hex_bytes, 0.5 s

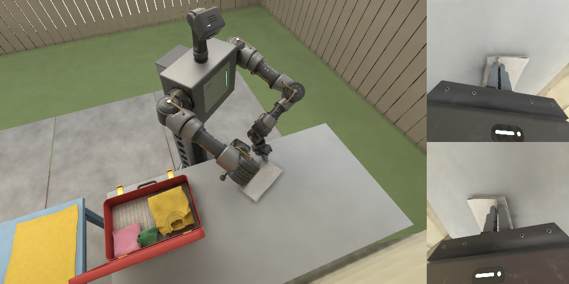R 134 1116 476, 36 87 -35, -63 50 60, 5. L 284 1116 636, 37 86 -34, 63 -50 -59, 3. Base. Camera 1146, -2 82 57, 100 3 0

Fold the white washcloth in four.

8058467F475C7EA7FDD577FF7B97EB8BE7FC80ED30800800800
